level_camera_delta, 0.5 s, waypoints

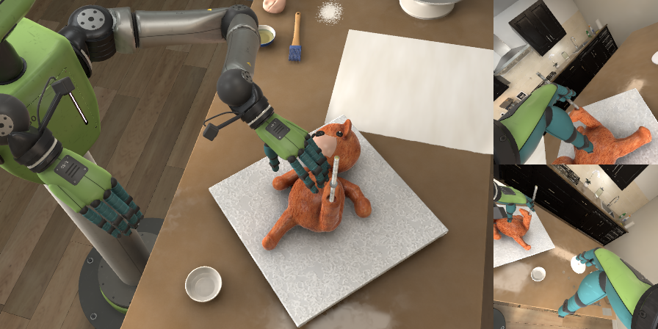R -294 762 413, 0 100 0, 88 0 -48, 96, tips 15 -12 123, 21 106 124, 4 106 125, -13 107 122, -28 104 102. L 28 936 555, 26 94 -23, -69 34 64, 96, tips 15 12 123, 21 -105 125, 4 -106 125, -12 -107 121, -28 -104 102. Camera 1183, -7 84 53, 100 8 0

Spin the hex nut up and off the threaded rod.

R501500502500500500500 L512499501500500500500t500500500i500499499m500500500r500500500l500500500
